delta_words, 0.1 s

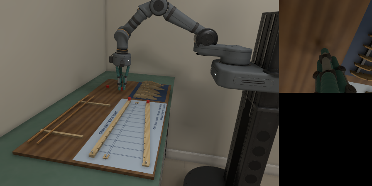R -90 373 1120, -1 100 0, 66 1 75, 14. Base. Camera 1224, 1 34 94, 100 -4 0

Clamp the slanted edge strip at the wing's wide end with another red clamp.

R right 8 up 19 near 36 tipaway 0 close 7 B500500500
